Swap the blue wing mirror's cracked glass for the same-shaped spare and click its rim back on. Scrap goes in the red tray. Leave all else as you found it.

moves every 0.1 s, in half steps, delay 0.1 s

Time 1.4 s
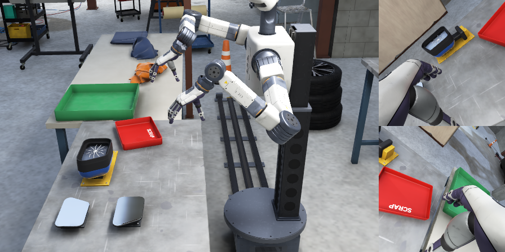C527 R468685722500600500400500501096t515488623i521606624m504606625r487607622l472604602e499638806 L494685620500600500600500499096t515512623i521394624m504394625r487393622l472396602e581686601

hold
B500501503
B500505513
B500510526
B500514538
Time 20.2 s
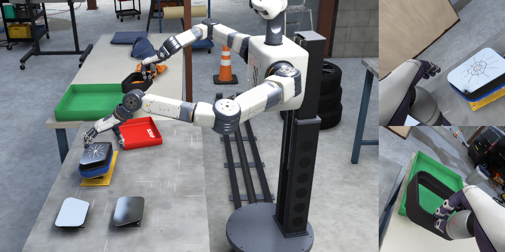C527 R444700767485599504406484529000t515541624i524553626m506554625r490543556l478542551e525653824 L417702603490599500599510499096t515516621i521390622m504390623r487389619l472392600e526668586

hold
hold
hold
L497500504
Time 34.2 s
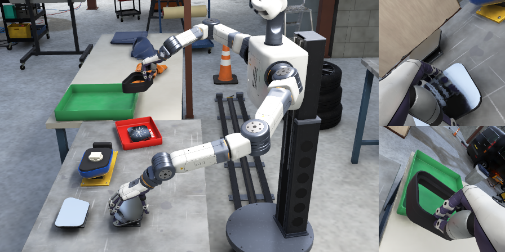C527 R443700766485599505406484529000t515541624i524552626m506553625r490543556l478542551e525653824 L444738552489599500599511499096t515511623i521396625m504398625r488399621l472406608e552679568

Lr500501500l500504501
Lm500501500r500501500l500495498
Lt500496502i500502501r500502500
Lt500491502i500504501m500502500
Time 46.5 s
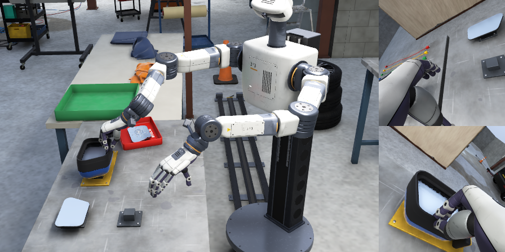C527 R417716618483599500401483503000t515540624i523552626m508553625r490543556l478542551e471660698 L481701530491599495589510544096t515516621i521390621m504389623r487389619l473393601e587661566

Rt500498500i500502500m500502500
Rt500496499i501505500m499504500
Rt500491499i501512500m500510499r500499502l500499501
Rt500479499i500524497m499522500r500497504l501497503 Ll499497498
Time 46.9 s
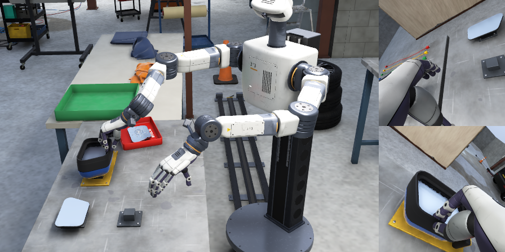C527 R417715618483599500401483503007t515535624i524556627m507558625r490543556l478542551e471660698 L481701530491599495589510544096t515516621i521390621m504389623r487389619l473393601e587661566

Rt500470500i500535497m499530501r500499505l500499504
Rt500466500i499536498m499535500r500499503l500499503 Ll499498499
Rt500473500i499524501m500527500r500501504l500501504
Ri500512501m500515500l501499504
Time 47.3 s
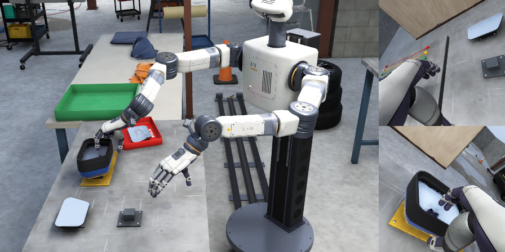C527 R418716618483599500401483503088t515496624i523598626m507599626r490541562l478540556e471660698 L481700530491599495589510544096t515516621i521390621m504389623r487389619l471391599e587661566

Ri500505500m500505500r500501503l501499504 Ll500501500
Rr500500502
hold
Rr500499501
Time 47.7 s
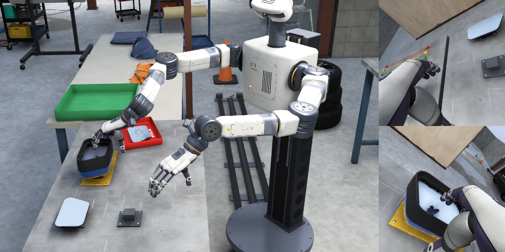C527 R418716618483599500401483503094t515492624i524601625m507601626r490542565l479539559e471660698 L481700530491599495589510544096t515516621i521390621m504389623r487389619l472392599e587661566

R494490501500500497500r500499501
R486470499
R464462498500498493500r500499501
R441472496502498484500
R431492496501496478500
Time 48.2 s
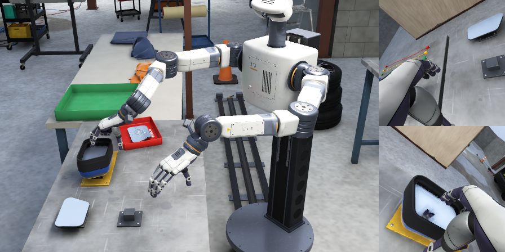C527 R413711618487599500401487502094t515492624i524601625m506601626r490540566l479539559e473658695 L481700530491599495589510544096t515516621i521390621m504389623r487389619l472392599e587661566

R441508496500496480500
R460512497500496487500
hold
hold
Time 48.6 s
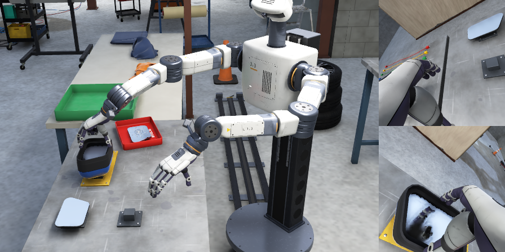C527 R403712618499600500400499500094t515492624i524601625m506601626r490540566l479539559e479660685 L481701530491599495589510544096t515516621i521390621m504389623r487389619l472392599e587661566

hold
hold
R498504499
R498508499
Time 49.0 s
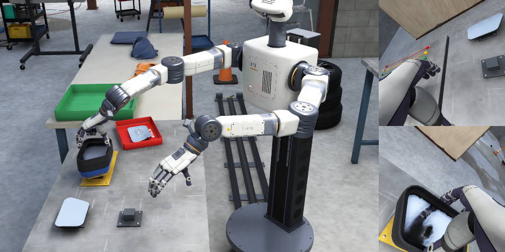C527 R403711618498600500400498500094t515492624i524601625m506601626r490540566l479539559e479661685 L481700530491599495589510544096t515516621i521390621m504389623r487389619l472392599e587661566

R500514500
R500520500
R499524502
R499532502
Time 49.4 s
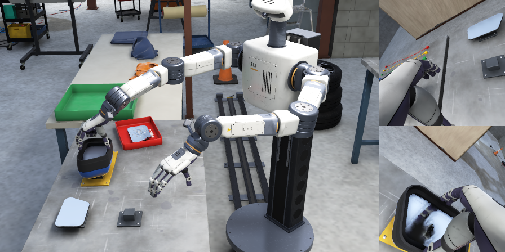C527 R403713617498600500400498500094t515492624i524601625m506601625r490540566l479539559e479662685 L482700530491599495589510544096t515516621i521390621m504389623r487389619l472392599e587661566

R497540500t500501500
R497546500
R499548502
Rt500502501
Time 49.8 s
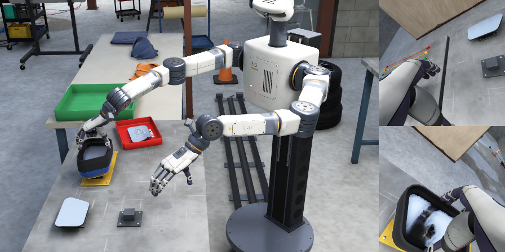C527 R403713618497600499400497500095t515491624i524601625m506602624r490540566l479539559e479662684 L482700530490599495589511544096t515516621i521390621m504389623r487389619l472392599e587661566

hold
hold
hold
R497524500m499498502
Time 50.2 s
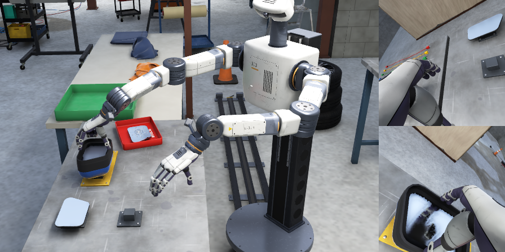C527 R403713618497600499400497500095t515492624i524601625m507602624r490540566l479539559e479662684 L482700530490599495589511544096t515516621i521390621m504389623r487389619l472392599e587661566

R499502502
R502472504
R507442510
R524426528
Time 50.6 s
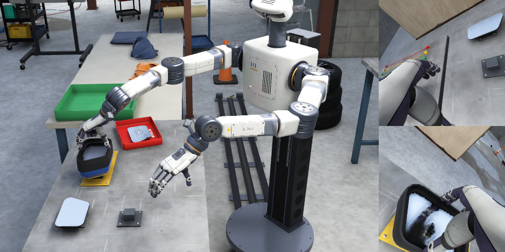C527 R404709618498600500400498500093t515493625i524601625m506600626r490540566l479539559e477659688 L481701530491599495589510544096t515516621i521390621m504389623r487389619l472392599e587662566

R540436547t500499500m500500499
R546452556m500501499
R544462555
R538466546
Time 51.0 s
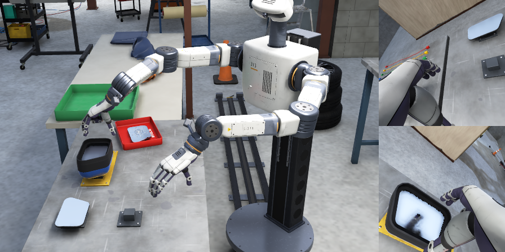C527 R411699626498600500400498500094t515493624i524601625m506601625r490540566l479539559e469651706 L481700530491599495589510544096t515516621i521390621m504389623r487389619l472392599e587661566

R533472539
R524480525
hold
hold
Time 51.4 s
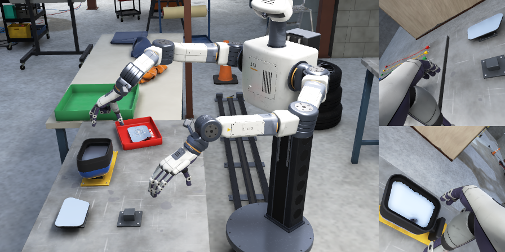C527 R417694633498600500400498500094t515492624i524601625m506601625r490540566l479539559e467649713 L482700530491599495589510544096t515516621i521390621m504389623r487389619l472392599e587661566

hold
hold
R500500500
hold
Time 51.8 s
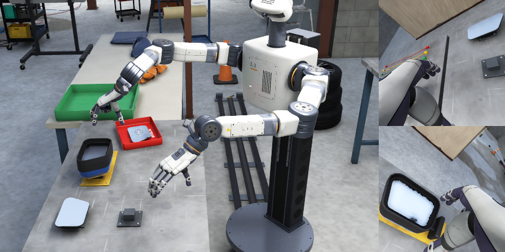C527 R417694633498600500400498500094t515492624i524601625m506601625r490540566l479539559e467649713 L481700530491599495589510544096t515516621i521390621m504389623r487389619l472392599e587661566

hold
hold
hold
hold
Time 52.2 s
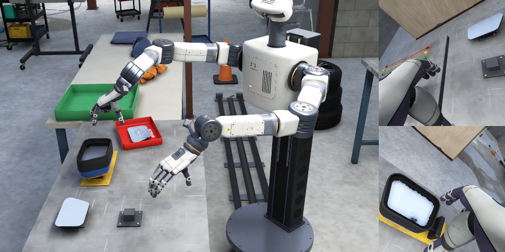C527 R417694633498600500400498500094t515492624i524601625m506601625r490540566l479539559e467649713 L481700530491599495589510544096t515516621i521390621m504389623r487389619l472392599e587661566

hold
hold
hold
hold
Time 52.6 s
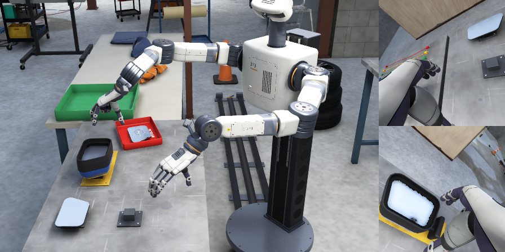C527 R417694633498600500400498500094t515492624i524601625m506601625r490540566l479539559e467649713 L481700530491599495589510544096t515516621i521390621m504389623r487389619l472392599e587661566

done
